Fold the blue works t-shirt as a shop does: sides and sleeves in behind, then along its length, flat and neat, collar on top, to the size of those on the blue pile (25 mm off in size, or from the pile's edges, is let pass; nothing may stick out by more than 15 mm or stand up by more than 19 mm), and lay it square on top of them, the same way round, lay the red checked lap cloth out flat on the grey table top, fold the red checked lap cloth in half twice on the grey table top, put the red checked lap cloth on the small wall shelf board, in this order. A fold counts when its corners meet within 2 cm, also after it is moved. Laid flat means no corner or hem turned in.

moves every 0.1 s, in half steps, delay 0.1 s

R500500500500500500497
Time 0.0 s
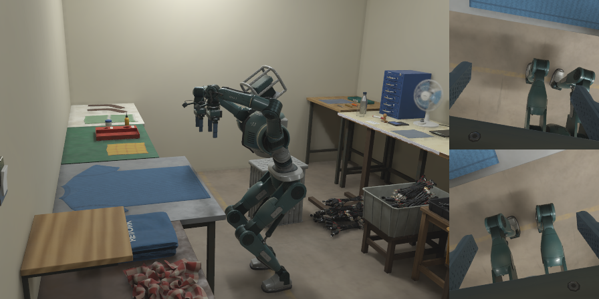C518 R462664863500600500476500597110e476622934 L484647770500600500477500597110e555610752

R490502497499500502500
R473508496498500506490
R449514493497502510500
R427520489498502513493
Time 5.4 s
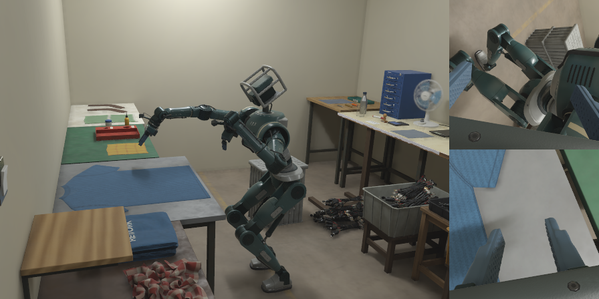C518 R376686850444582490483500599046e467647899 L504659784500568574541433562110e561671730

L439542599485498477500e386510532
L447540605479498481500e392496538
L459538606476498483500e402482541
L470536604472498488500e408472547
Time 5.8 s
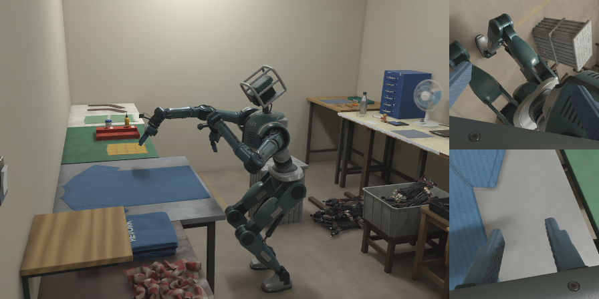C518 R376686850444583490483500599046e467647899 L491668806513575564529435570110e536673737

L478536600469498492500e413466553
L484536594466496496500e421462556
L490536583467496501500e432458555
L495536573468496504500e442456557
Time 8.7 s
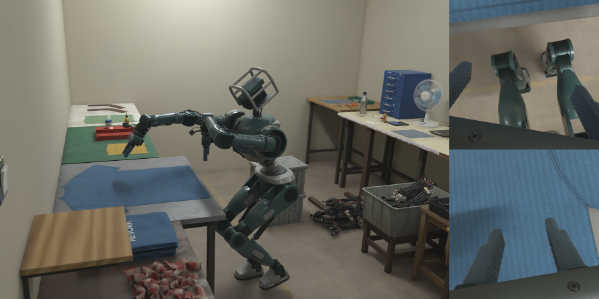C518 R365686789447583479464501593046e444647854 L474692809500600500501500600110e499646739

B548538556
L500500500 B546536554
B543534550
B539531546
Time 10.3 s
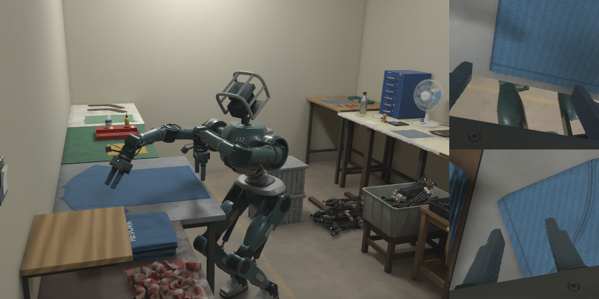C518 R374686684457582463436500577046e428648772 L470693739500600500469500595104e517646681

R500542490500492500500 L506534492500500500482
R501548488500492500500 L506538492
R498548489500492500500 L506536492500500500482
R498548489500492500500 L506536492
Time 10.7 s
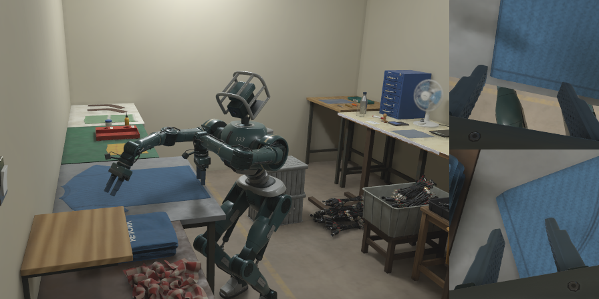C518 R373695682459583462432500574046e428653771 L471700737500600500469500595077e518650679

R498546489500492500500 L506536492500500500482
R498546489500492500500 L506538492
R498544489500494500500 L506536492500500500489
R499536492500496500500 L505528493
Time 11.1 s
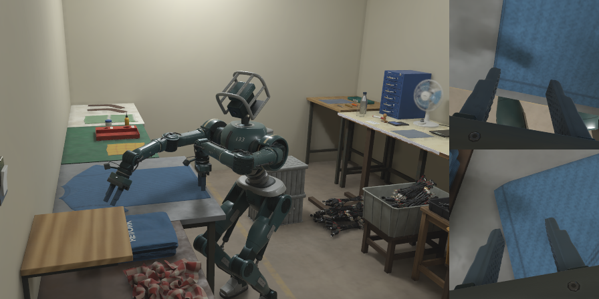C518 R373705680461583459428500569046e431659768 L473708735500600500469500595051e519654677

R502526494500496500500e532522476 L503520495
R500512497e520512485
hold
L500500500
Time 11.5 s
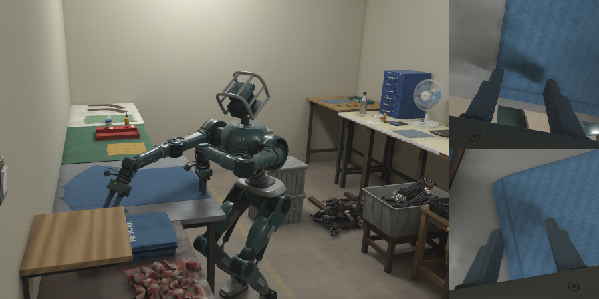C518 R373711678462583458426501567046e437664763 L473713734500600500469500595045e520657676

hold
hold
R500502500500500503500e478496517 L500504500
R500506503 L500508500
R501508508499500502500 L500508500
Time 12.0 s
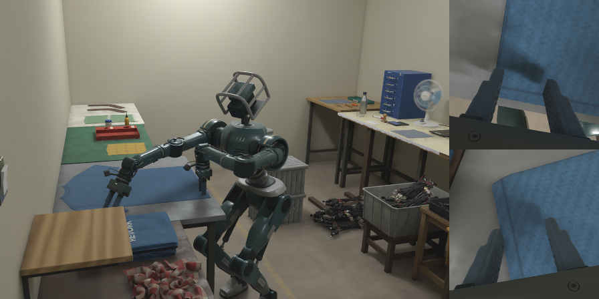C518 R373711678462582458426500567046e435664764 L474713734500600500469500595045e520657676

R504508508497500500500 L501508498
R504508508 L501508498
R504508505497500500500 L501508498
R503508507 L500508500
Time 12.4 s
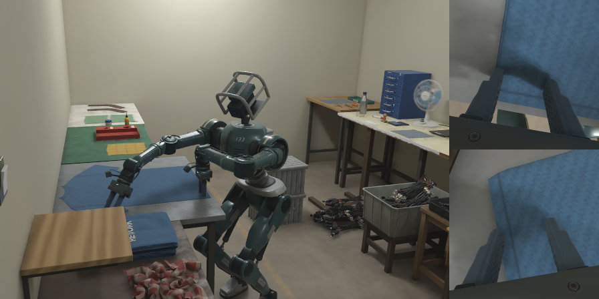C518 R374713680461582457426500567046e427662771 L474715734500600500469500595045e521658676

R503508507499500502500 L500508500
R504508505 L500510500
R504508505499500502500 L500510497
R500500500500500500500 L500500500
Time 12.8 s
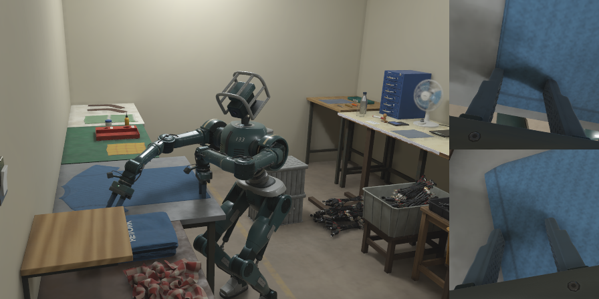C518 R374715681460581456426500567046e424662774 L474716734500600500469500595045e521659676

hold
hold
hold
hold
R500500500
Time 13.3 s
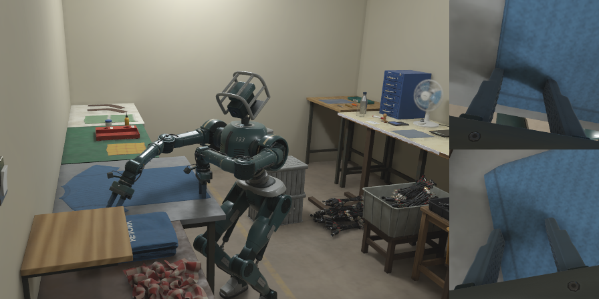C518 R374715681460581456426500567046e424662774 L474716734500600500469500595045e521659676

hold
L500502500
R498502499 L500504500
R497504498
R497506498 L500506500
R497508498
hold
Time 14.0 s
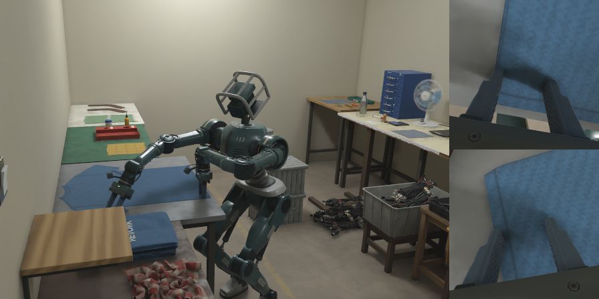C518 R374715681460581456426500567046e425663773 L474716734500600500469500595044e521659676

hold
hold
R498508499
hold
hold
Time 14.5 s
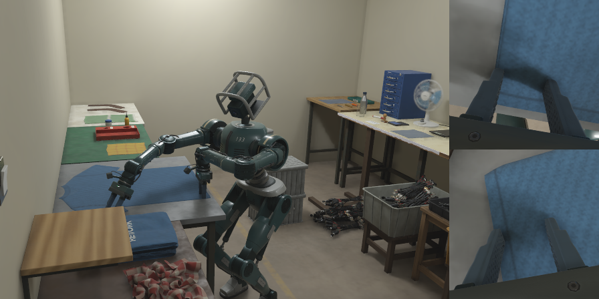C518 R373715680460580456426500568046e425663773 L474716734500600500469500595044e521659676

R500508500501500498496 L500506500501500498495
hold
R497510500500498500494 L499506502498500499494
R496510502 L499506502
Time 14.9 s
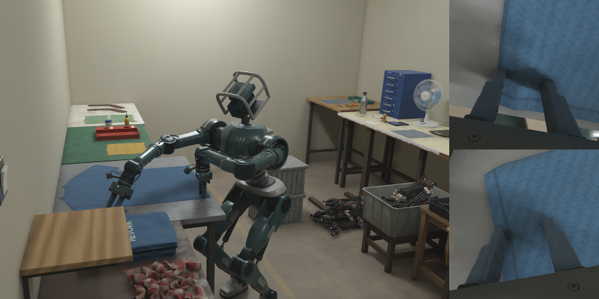C518 R373715680460580456426500567038e426663772 L474717734500600501469499595036e521660676

R498510503501500498496 L499506502500500500496
R495510504 L498508503500500500500
R496510502501500498495 L498506503498500499495
R495510504 L499506504
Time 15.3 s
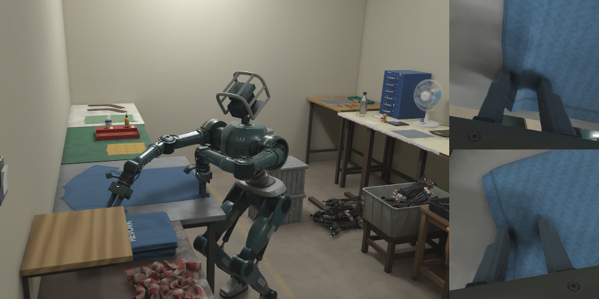C518 R373715681460580456426500567029e425663773 L473717735500600500469499595027e520660676

R495510504500500500495 L499506502500500500496
R495512504 L498506503
R497512505501500498496 L498506503500500500495
L499506504
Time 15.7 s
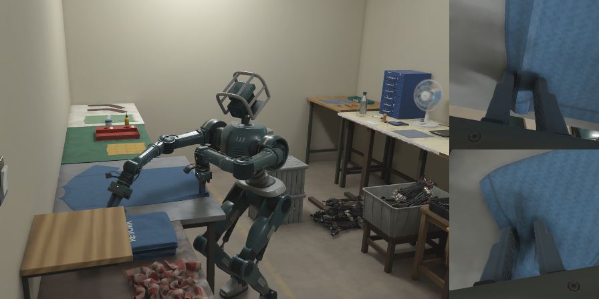C518 R372715681460580455426500567020e425663773 L473717736499600500469499595019e519660677

R495512504503500500495 L499506504498500499495
R494512505
R497512505501500498496 L498506503501500498496
R495512504 L498508503
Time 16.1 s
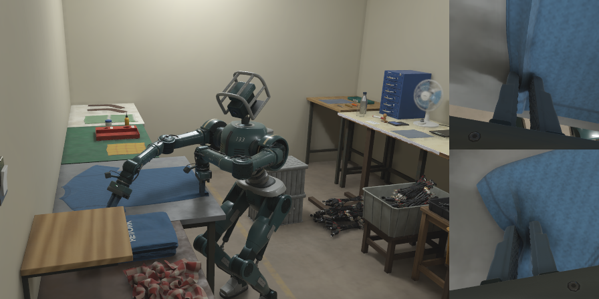C518 R371715682460580456426500567011e424663774 L473716737500600500469500595010e518659678

R495512504501500498497 L498506503500500500497
R497512505 L499506504
R497512505 L499506504
hold
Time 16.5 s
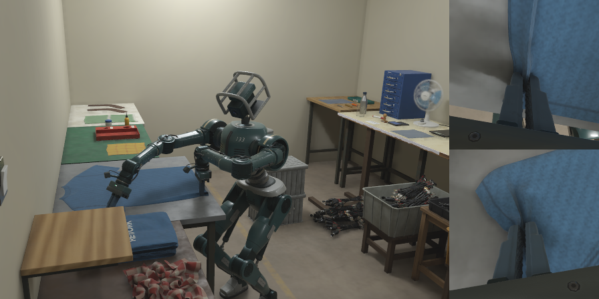C518 R371715682460580455426501567006e424663774 L473716737500600500469500595005e518660678

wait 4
L499508502
R496514502
L499506502
R499512502
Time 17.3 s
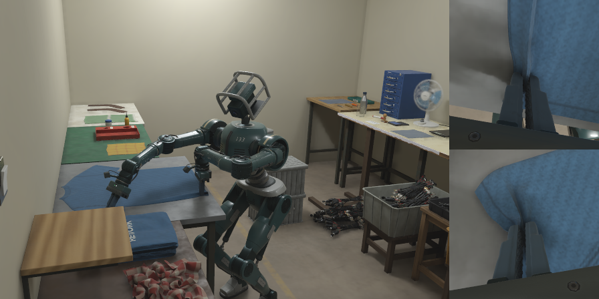C518 R370715683460580455426501567006e424663774 L473716738500600500469500595005e517660678

L500506500
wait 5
R499514502 L500508500
hold
R499512502 L500506500
hold
hold
R499514502
hold
R499512502 L500508500
hold
hold
L500506500
hold
R499514502
hold
R499512502
hold
L500508500
hold
L500506500
hold
R499514502
hold
R499512502
L500508500
hold
L500506500
R499514502
hold
hold
R499512502
L500508500
hold
hold
L500506500
R499514502
hold
hold
R499512502
L500508500
hold
L500506500
hold
hold
R498502503503504500500 L499502502
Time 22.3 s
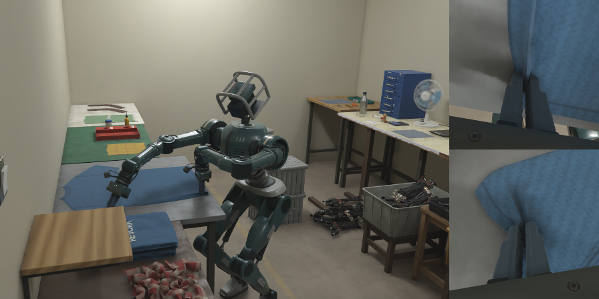C518 R370715683460580455426501567006e424663774 L472716738500600500469500595005e517660678

R498490506503510500500 L499496502498500499500
R496470509502514501495 L499488504497500498500
R494452515502518501500 L500482507497500498500
R493450524501520498500 L497480510496500499500
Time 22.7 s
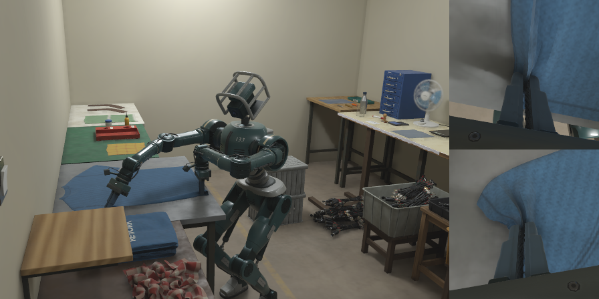C518 R370711684457581460431499573004e424661774 L472715738501600499469502595005e516659679

R492454529501520498500 L495480511496498499500
R487458535501518498500 L495482514497500498500
R487462540501516498500 L497484515497500498500
R485466546501516498500 L494486518496500499500
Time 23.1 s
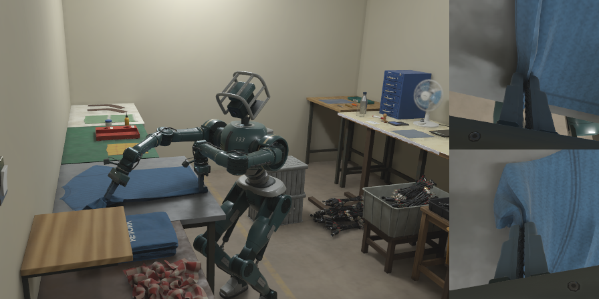C518 R367700692452582468444500583004e420652780 L471710741502600496469505595005e512655682

R485470546501516498500 L493486520
R484476547501516498500 L493488520498500499500
R484480550501516498500 L494490518497500498500
R483482552501516498500 L493492520496500499500
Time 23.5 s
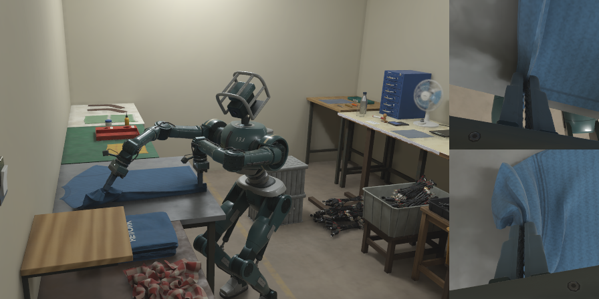C518 R364694703449582474454500589004e416647787 L470707746503600493469507595005e508653686

R482486553501516498500 L492494521
R482490553501516498500 L495496521498500499500
R483494554501514498500 L495496521497500498500
R482496553501514498500 L492496521
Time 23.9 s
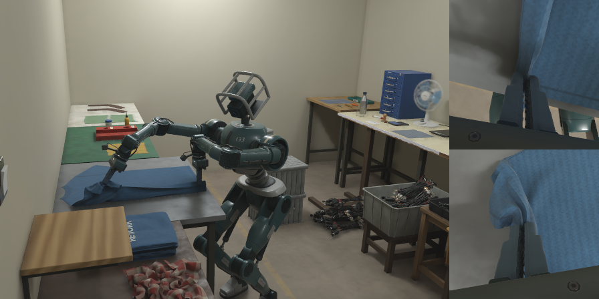C518 R360692713448583480463500593004e414644794 L469706749504600491469509595005e505652689

R481500555501516498500 L494498523497500500500
R482504553501516498500 L494502523497500500500
R483506554501514498500 L492502521497500500500
R483510554501516498500 L493504520497500498500
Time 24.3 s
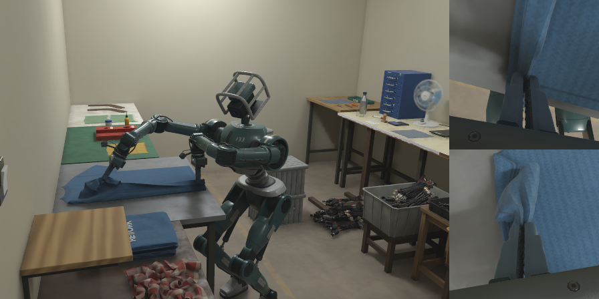C518 R356692726447584487475499597004e410643804 L467706755504599489469512594005e500651695

R483514552501516498500 L493504520497500498500
R482520549501516498500 L493506520497500500500
R482524549501518498500 L495508521497500500500
R485530548501518498500 L494510518496500499500
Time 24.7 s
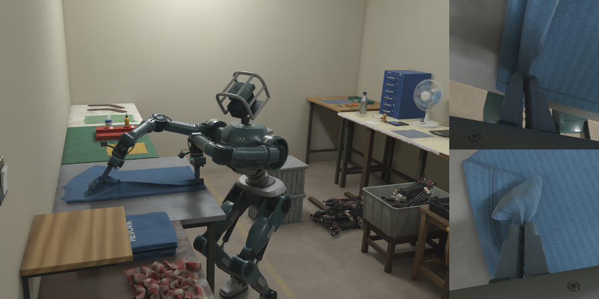C518 R353696736447584493486499599004e409643809 L466707759504599487469514594005e497651699

R485534546498518499500 L494512518
R487538540498518499500 L496514517498500499500
R488542534501518498500 L495518514497500498500
R491546526501520498500 L497520510496500499500
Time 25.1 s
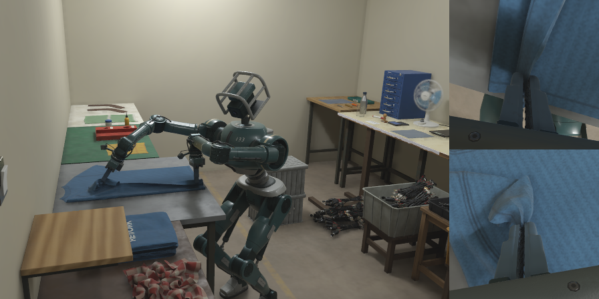C518 R350703745447585500499499600004e407646814 L464710763506599484469517594005e494652704

R493548520500520497500e498516489 L497520508496500499500
R497540510500516497500e501510488 L499516504
R499528504500510500500 L499512502498500499500
R500514503500506500500
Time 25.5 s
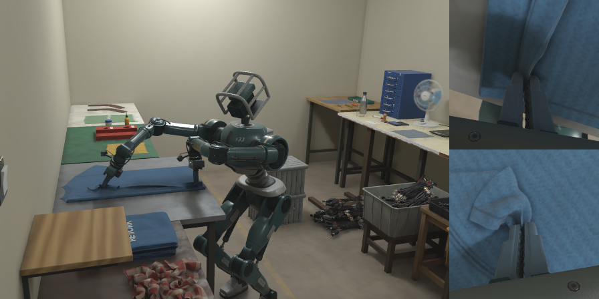C518 R349712749449586507512499599004e407649812 L464714764506598482470519593005e492653707

hold
R500504500
hold
hold
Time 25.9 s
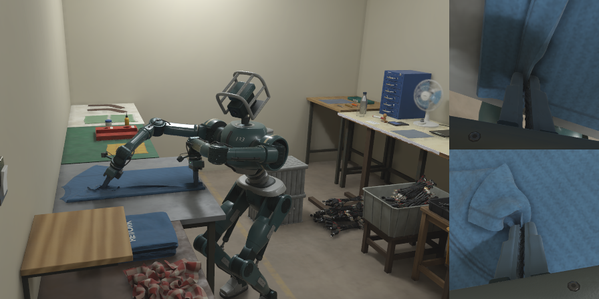C518 R349714749449586508514499599004e407650811 L464714764507598481470520593005e492653707

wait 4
R498500503500498500500 L499500504502500501500
R496502509500498497500 L497502508506500502500
R494502515499496494500 L495502514510500503500
R493502517499494494500 L496500517512500504500
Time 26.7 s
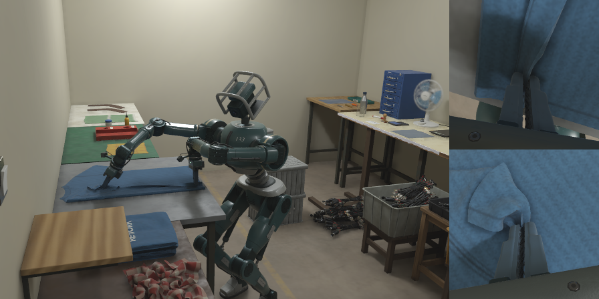C518 R348714750450586507512499599004e406650812 L463714765506599484469517594005e492654707

R494502515501494496500 L497500515509500504500
R496502512501496496500 L497502510506500502500
L498502506
R498502503
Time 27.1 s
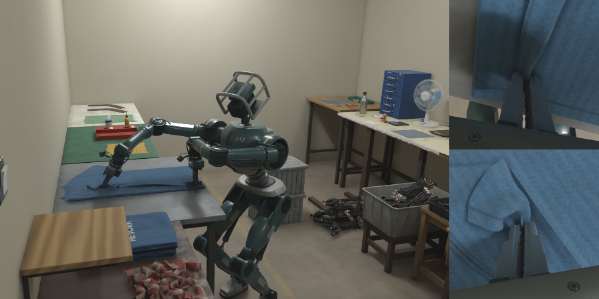C518 R347714753453588505509499600004e406650816 L463714768503599490469510595005e492655706

hold
hold
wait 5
R499496502499500502510 L500498500504500501505
R499494502499500502518 L499496502506500502517
